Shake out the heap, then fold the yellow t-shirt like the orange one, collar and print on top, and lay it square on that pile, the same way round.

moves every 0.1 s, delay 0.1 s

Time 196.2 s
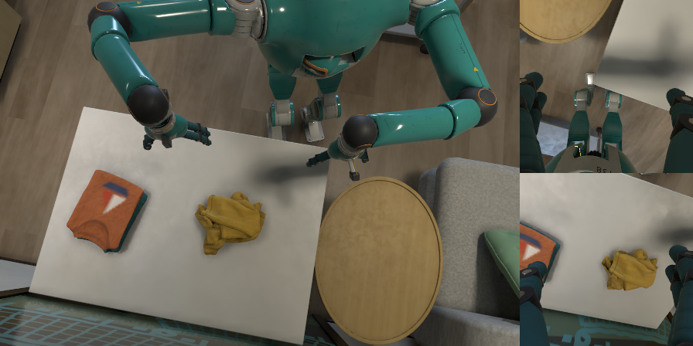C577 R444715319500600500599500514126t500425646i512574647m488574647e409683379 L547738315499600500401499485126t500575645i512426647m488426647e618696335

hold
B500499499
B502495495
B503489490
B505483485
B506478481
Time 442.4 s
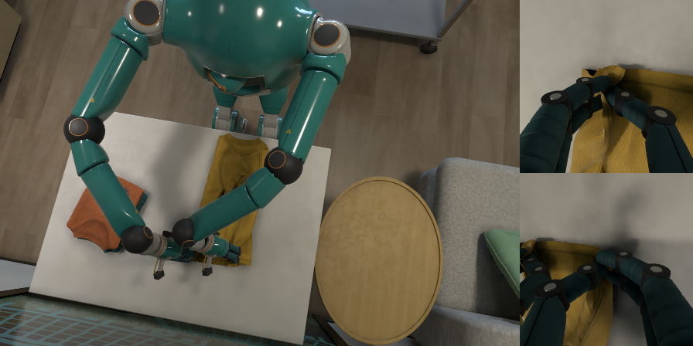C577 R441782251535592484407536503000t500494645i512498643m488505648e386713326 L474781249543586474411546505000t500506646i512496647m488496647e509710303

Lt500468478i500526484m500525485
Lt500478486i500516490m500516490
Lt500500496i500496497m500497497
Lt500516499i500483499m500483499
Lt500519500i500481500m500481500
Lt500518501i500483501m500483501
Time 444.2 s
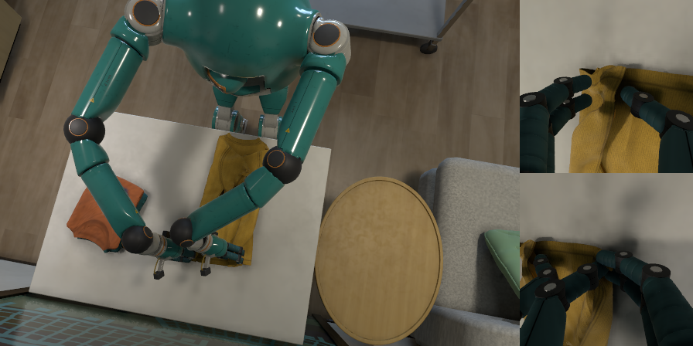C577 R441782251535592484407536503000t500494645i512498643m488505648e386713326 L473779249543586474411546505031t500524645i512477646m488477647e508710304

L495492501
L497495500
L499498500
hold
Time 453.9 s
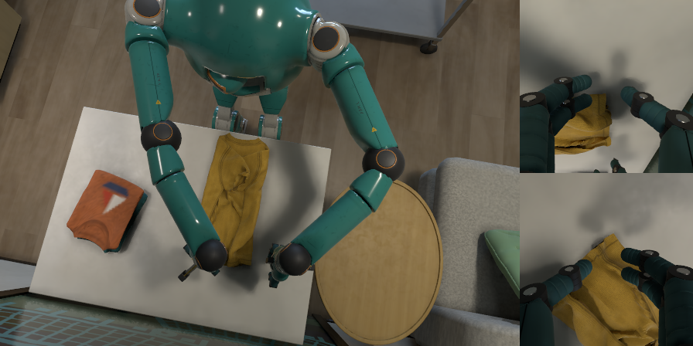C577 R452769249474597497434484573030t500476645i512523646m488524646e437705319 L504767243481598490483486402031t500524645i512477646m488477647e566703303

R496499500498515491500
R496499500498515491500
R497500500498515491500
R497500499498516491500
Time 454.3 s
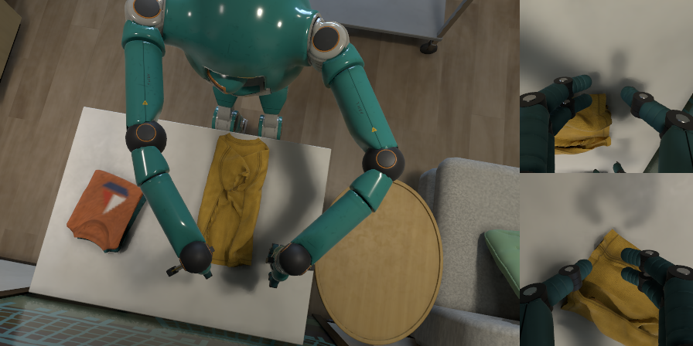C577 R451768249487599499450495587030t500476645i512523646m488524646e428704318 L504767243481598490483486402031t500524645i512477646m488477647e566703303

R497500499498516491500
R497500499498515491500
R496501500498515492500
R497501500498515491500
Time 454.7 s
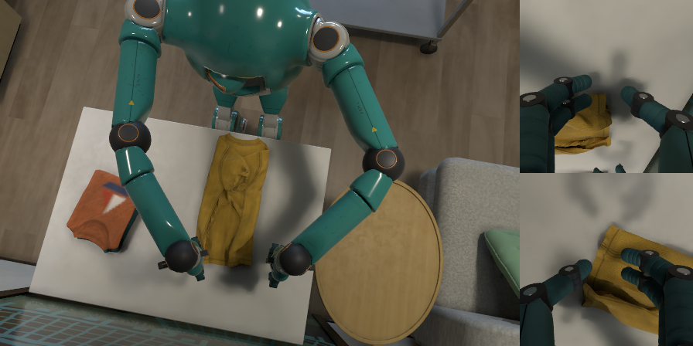C577 R450769249499600497471502596030t500476645i512523646m488524646e419703318 L504767243481598490483486402031t500524645i512477646m488477647e566703303

R497501500498516491500
R497501500498515491500
R497502500498515492500
R497502500498514492500
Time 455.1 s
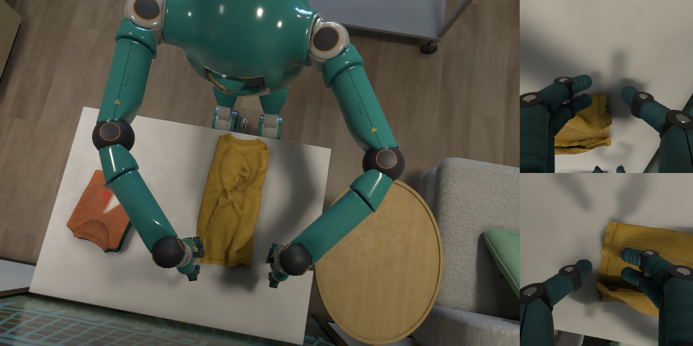C577 R449769249510599493495508600030t500476645i512523646m488524646e409703319 L504767243481598490483486402031t500524645i512477646m488477647e566703303

R498502499498512493500
R499502499498510494500
R499502500499508495500
R499501500499505497500
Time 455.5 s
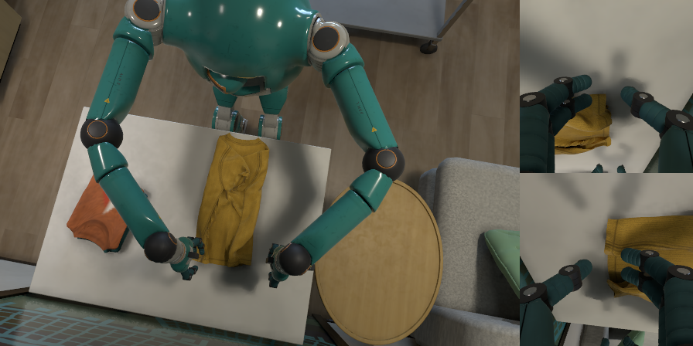C577 R449770249517598487513510599030t500476645i512523646m488524646e402704320 L504767243481598490483486402031t500524645i512477646m488477647e566703303

hold
hold
R500500501
R499500502e498496501 L499500502 B501501500
R498500504 L498500505 B504502500
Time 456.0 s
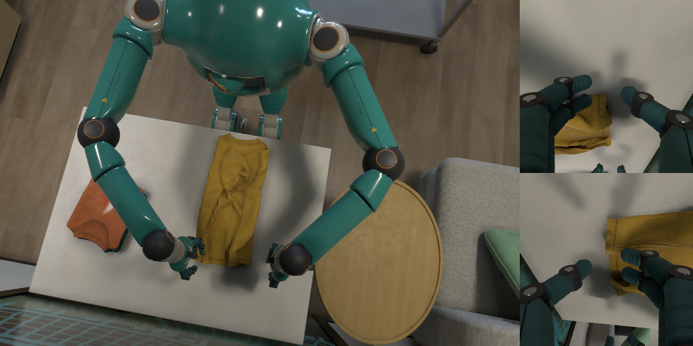C577 R449771249519597486516511598030t500476645i512523646m488524646e399704321 L504767243481598490483486402031t500524645i512477646m488477647e566703303

R498500506 L498500507 B506504500
R497501509 L497501508 B509505500
R496500511 L496501510 B511506500
R495499512 L495500512 B512507500
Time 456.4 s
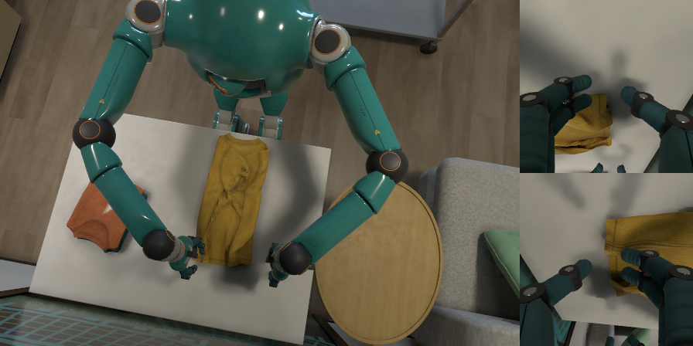C577 R449771249519597486516511598030t500476645i512523646m488524646e397703319 L504767243481598490483486402031t500524645i512477646m488477647e568702301

R495500513 L494500514 B512508500
R495500513 L495500514 B512508500
R495500513 L495500513 B512507500
R495501512 L495500512 B511507500
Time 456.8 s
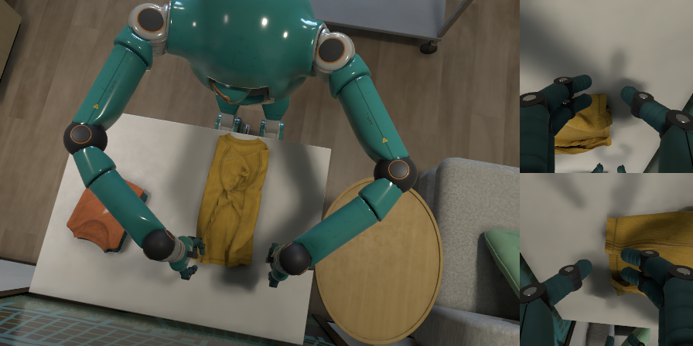C577 R449770249519597486516511598030t500476645i512523646m488524646e393701316 L504767243481598490484486402031t500524645i512477646m488477647e573702296

R495501510 L495500510 B510506500
R497500508 L497500508 B507505500
R498499506 L498500506 B505503500
R499500504
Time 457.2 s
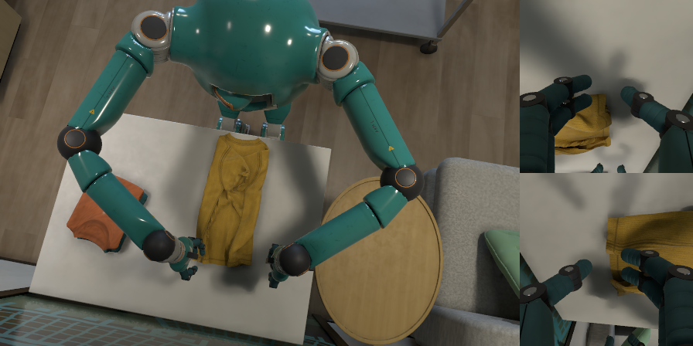C577 R449771249519597486516511598030t500476645i512523646m488524646e391700314 L504767243481598490483486402031t500524645i512477646m488477647e575701292

hold
L500500501
hold
hold
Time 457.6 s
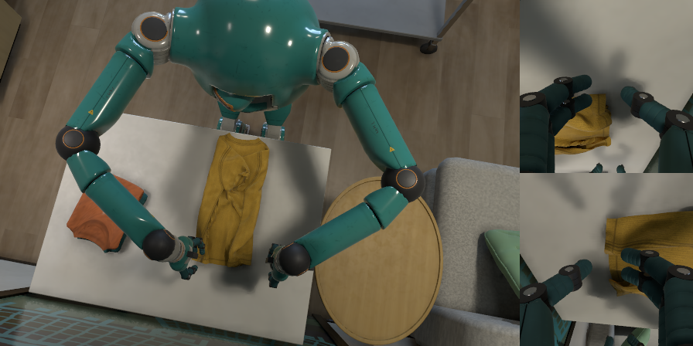C577 R449771249519597486516511598030t500476645i512523646m488524646e390700314 L504767243481598490483486402031t500524645i512477646m488477647e576701291

hold
Rt500498500i500501500m500501500 L499500500t500501500i500499500m500499500
R500501500501500500500t500497500i500503500m500503500 L496501500501500499500t500503500i500497500m500497500
R500502499503500501500 L492503500503500499500
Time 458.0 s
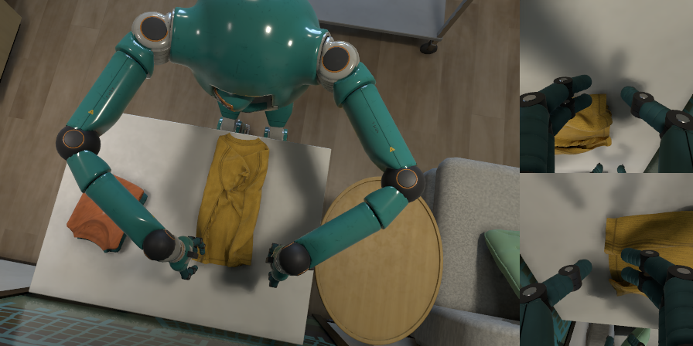C577 R449771249519597486516511598031t500475645i512524646m488524646e390700314 L504767243481598490483487402031t500525645i512476647m488477647e576701291

R500504498505500502500 L486506501505500498500
R500505498506500502500 L481508501506500497500
R500506498507500502500 L479508501506500496500
R500506498508500502500 L478508501507500496500
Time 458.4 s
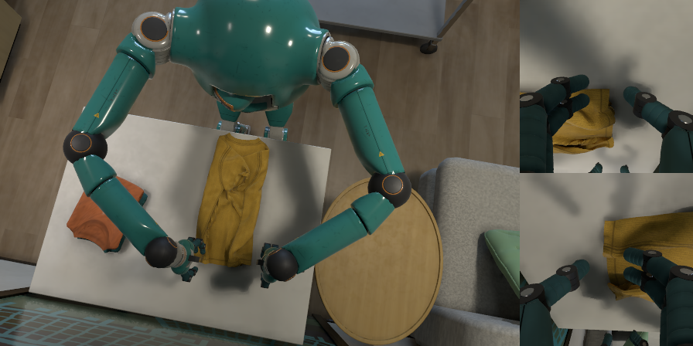C577 R449772249516598494516504599036t500473645i512526646m488526646e394701312 L497770243484599497483495402036t500527646i512474647m488474647e568703288

R500507498508500502500 L477509501507500496500
R501507498507500502500 L477509501507500496500
R500506498507500502500 L478509501507500496500
R500505499507500502500 L480508501507500497500
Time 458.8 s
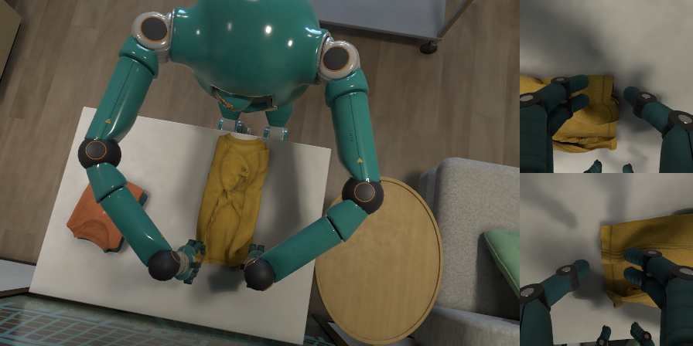C577 R449775248513599505516493598036t500473645i512526646m488526646e401704309 L488773244490599508483507402036t500527646i512474647m488474647e554706285

R500505499505500502500 L484507501505500498500
R501503499503500501500 L489504501503499498500
R501501500502500501500 L495502500
hold
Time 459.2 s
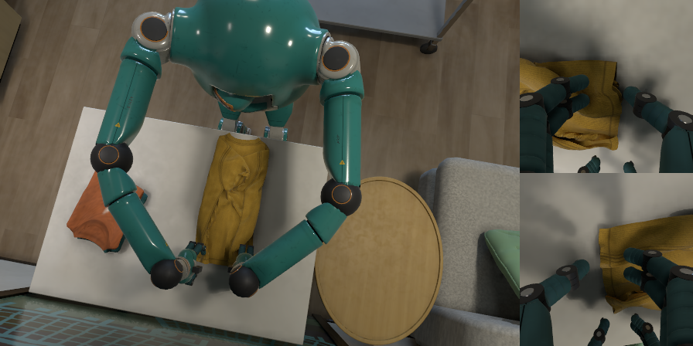C577 R449777248511599512516486598036t500473645i512526646m488526646e408706307 L482776245494599515484514402036t500527646i512474647m488474647e542709284

hold
hold
R499503500 L500503500
R499506500 L500506500
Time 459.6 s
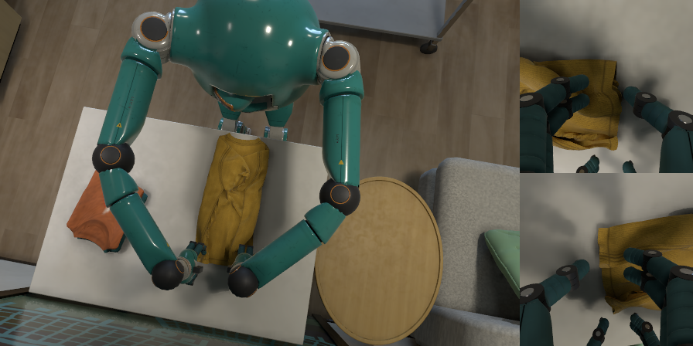C577 R449777248511599512516486598036t500473645i512526646m488526646e409707306 L482776245494599515484514402036t500527646i512474647m488474647e541709284

R500510500 L500509501500501499500
R501512500500500501500 L499510501
R500513500 L499511501
R500512500500500501500 L499511501
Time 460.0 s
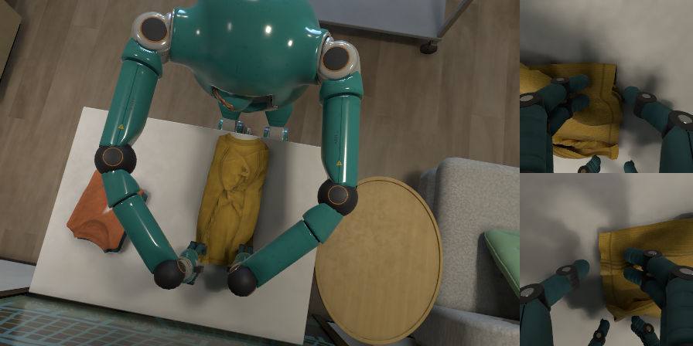C577 R449781248510599512516486598036t500473645i512526646m488526646e409709306 L482780245495599515483514402036t500527646i512474647m488474647e541711284

R500511501 L499510501500500499500
R501508501 L499507501
R500504500 L500504500
hold
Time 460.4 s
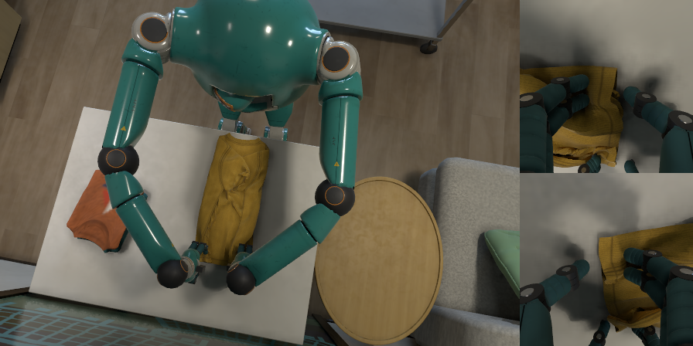C577 R449785248510599513517486598036t500473645i512526646m488526646e410711306 L481783245496599515484514402036t500527645i512474647m488474647e539713285

hold
hold
R500501500 L500502500
R500502500
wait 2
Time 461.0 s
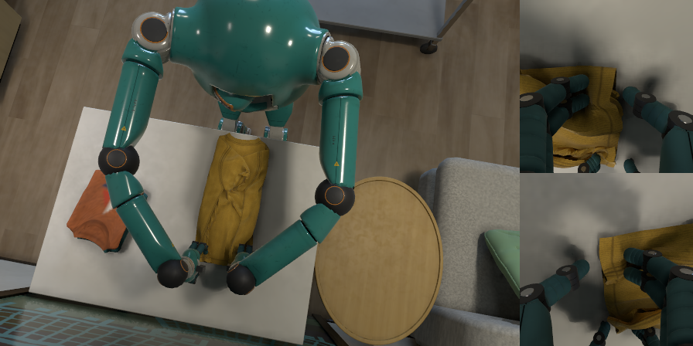C577 R449786248510599513517486598036t500473645i512526646m488526646e410711306 L481784245495599515484514402036t500526645i512474647m488474647e539713285

hold
R500501500m500499500 L500503500t500502501
R500502500 L500504500
hold
R500501499 Lt500503501
L501504501
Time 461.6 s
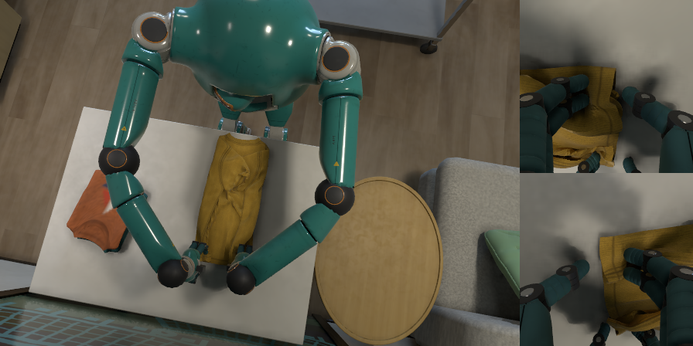C577 R449786248510599512517486598036t500473645i512526646m488526646e410712306 L481784245495599514484513402035t500526645i512474647m488474647e539713285

hold
Lt500504501
R500501500
R500502500
Rm500501500
Lt500504502
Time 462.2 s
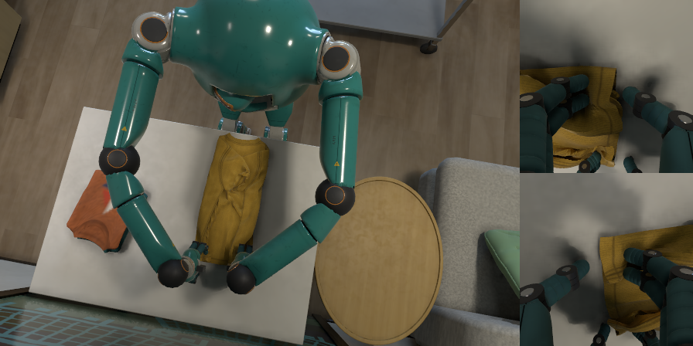C577 R449786248510599512517486598036t500473645i512526646m488526646e410712306 L481784245495599514483513402035t500526645i512474647m488474647e540713285

hold
Rm500500501
Rt500499501 Lt500505501
R500502499 Lt500505501
R500503499
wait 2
R500503500502500500500 L500505500503500500500t500505501
L500504500505500499500
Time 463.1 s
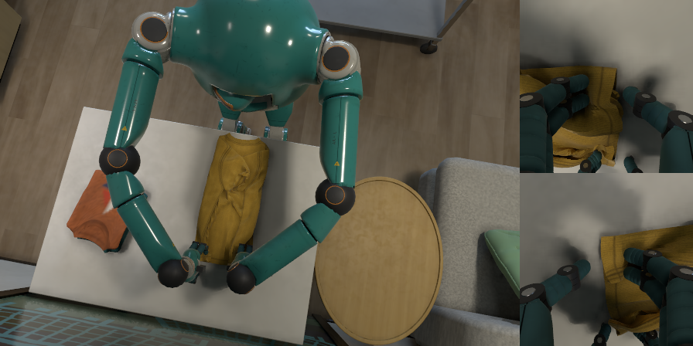C577 R449786248509599512517487598035t500474645i512526646m488526647e411712306 L481783245495599514483513402036t500527645i512474647m488474647e540713285

R500503500503500500500t500497500m500500499 L500504500506500499500
R500503501 L500505501505500499500
R500503501502500499500t500497501
hold
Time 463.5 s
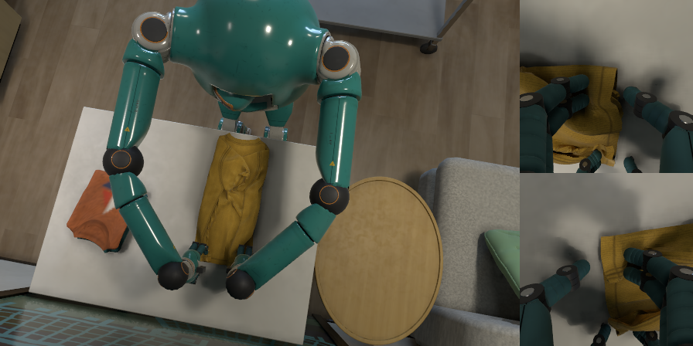C577 R449786248509599514517484597036t500473645i512526646m488526646e412712306 L481783245496598520484519403037t500527645i512474647m488474647e536714285

L501506501502500500500
hold
Lt500504502
Rt500503500i500496500m500497500 Lt500499501i500504500m500504500
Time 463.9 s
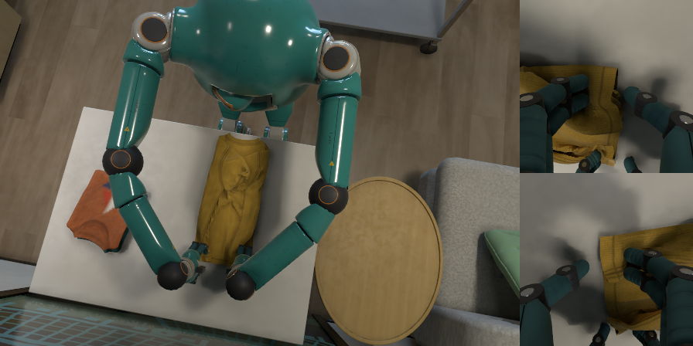C577 R449786248510598515517484597036t500473645i512526646m488526646e412712306 L481783245496598520484519403037t500528645i512474647m488474647e536714285

Rt500505500m500496500 Lt500496501i500505500m500505500
R500504501i500496500m500496500 Lt500495500i500505500m500505500
Rt500505500i500496500m500496500 Lt500495500i500505500m500505500
Rt500505500i500496500m500496500 Lt500495500i500505500m500505500
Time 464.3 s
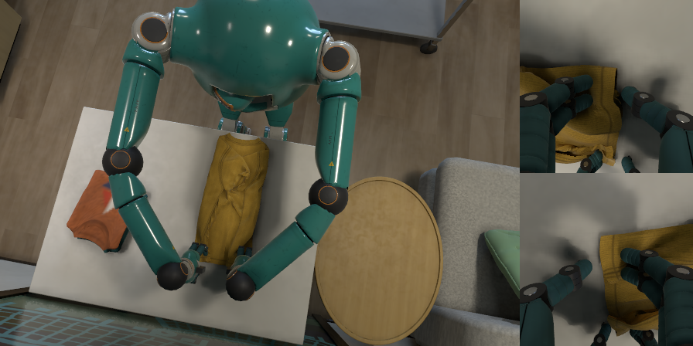C577 R449786248510598515517484597029t500476645i512522646m488523646e412712306 L481783245496598520484519403029t500524645i512478647m488478647e536714285

Ri500496500m500496500 L501505503t500495500i500505500m500505500
Rt500504500i500496500m500496500 Lt500496500i500505500m500505500
Rt500504500i500496500m500496500 Lt500496500i500505500m500506500
Rt500504500i500496500m500496500 Lt500496501i500505500m500506500
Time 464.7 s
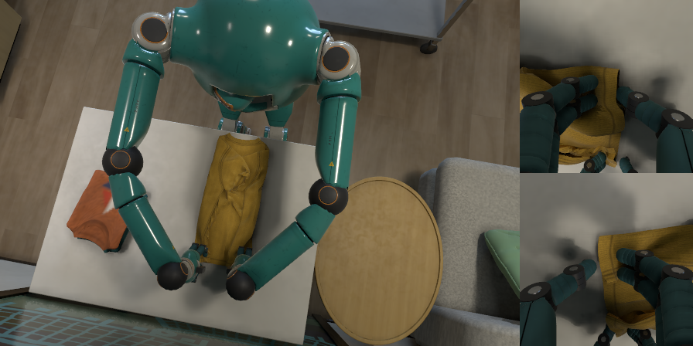C577 R449786248510598515517484597020t500481645i512518646m488518646e412713306 L481784245496598521484520403018t500518645i512484647m488484647e536714285

Rt500504500i500496500m500496500 Li500505500m500506500
Rt500504500i500496500m500496500 Lt500497501i500505500m500506500
Ri500496500m500496500 Lt500496500i500505500m500506499
Rt500503501i500495500m500495500 Lt500495500i500505500m500507499
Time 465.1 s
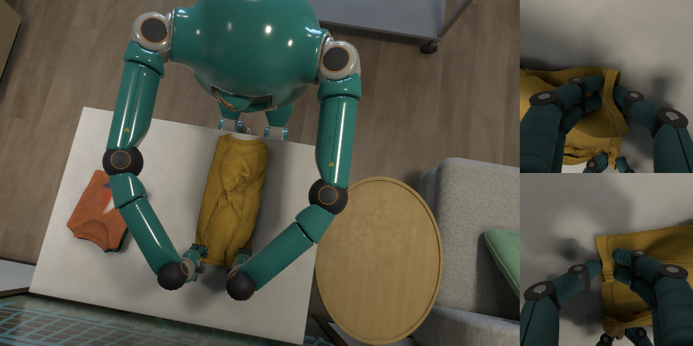C577 R449787248510598515517483597011t500486645i512514646m488514646e412713306 L481784245496598521484520403008t500514645i512490647m488489647e536714285

Rt500503501i500495500m500495500 Lt500495500i500505500m500507499
Rt500504500i500495500m500495500 Lt500496500i500506499
Rt500505500i500495500m500495500 Lt500495500i500506500m500502499
Rt500505500i500494500m500495500 Lt500494500i500506500
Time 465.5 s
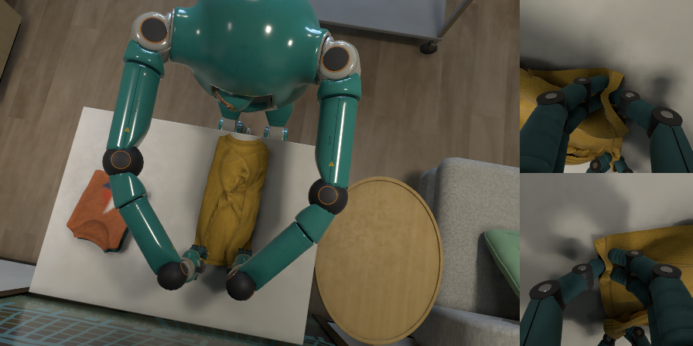C577 R449787248510598515517483597003t500490645i512509647m488510647e412713306 L481784245496598521484520403000t500510646i512495647m488492648e536714285

Rt500505500i500494500m500494500
Rt500505500i500493499m500494499 Lt500493497i500506497m500509497
Rt500506500i500497499m500493499 Lt500480489i500516491m500519492
Rt500507497i500492497m500493497 Lt500470480i500525485m500527486
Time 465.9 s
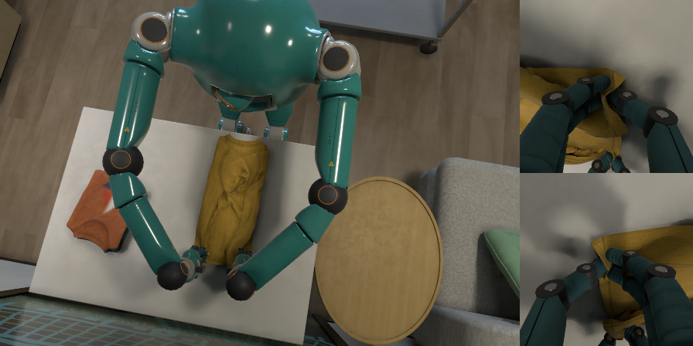C577 R449786249510598516517483597000t500493647i512507648m488507648e412713306 L481784245496598521484520403000t500508646i512496648m488492648e536714285

Rt500519489i500482491m500483491 Lt500468478i500526484m500529484
Rt500529480i500473485m500474485 Lt500469479
Rt500532478i500471484m500472484
L500503499
Rt500530479i500473485
L500503500
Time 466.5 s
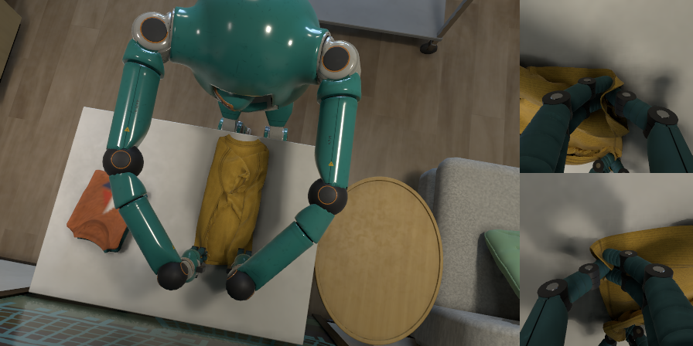C577 R449786249510598516516483597000t500496645i512504647m488506647e412713306 L481784246496598522484521404000t500507645i512499646m488493647e535715285

R500503500
hold
R500503500 L500503501
hold
R500503501
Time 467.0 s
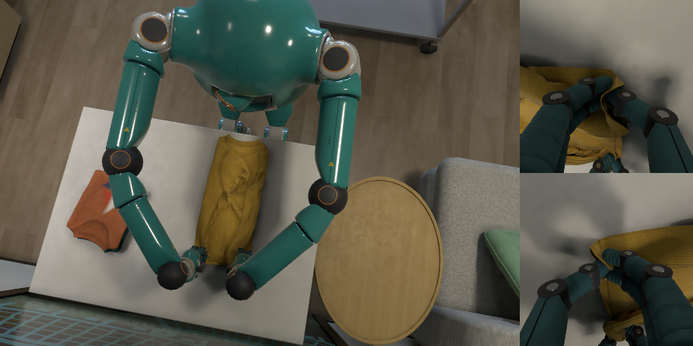C577 R449786249510598515516483597000t500496645i512504647m488505647e412713306 L481784246496598521484521404000t500507645i512499646m488493647e536715285

L501503501
hold
hold
R500503501 L500504501
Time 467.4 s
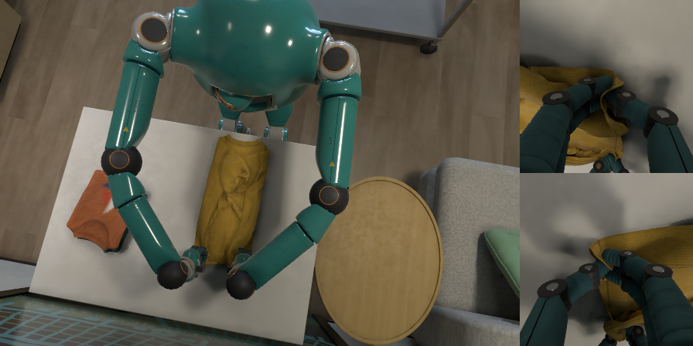C577 R449786249510598515516483597000t500496645i512504647m488505647e411712306 L481784246496598521484520403000t500507645i512499646m488493647e536714285

hold
R500503501 L501504502
hold
R501503501
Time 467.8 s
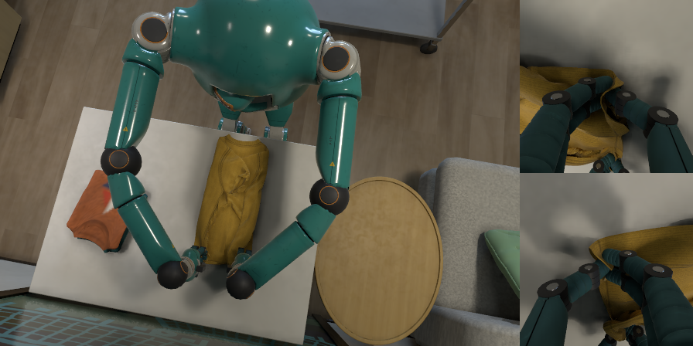C577 R449786249510598515517483597000t500496645i512504647m488505647e411712306 L481784246496598521484520403000t500507645i512499646m488493647e537714285

hold
R500503501
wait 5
R501502501 L500502501
R501500502 L500500502500500500500
R501497503499499500500 L501497503499500500500
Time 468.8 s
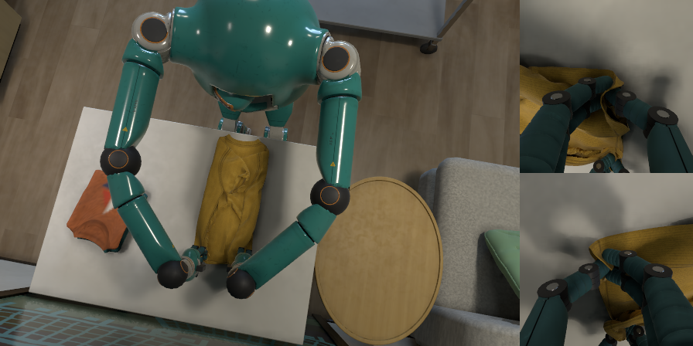C577 R449786249510598515517483597000t500496645i512504647m488505647e411712306 L481784247496598521484520403000t500507645i512499646m488493647e537714285

R501493504 L501494503498500500500
R500490504498500500500 L501491503497500501500
R501489503498501500500 L500490503497500501500
R501490503498501500500 L500490503497500501500
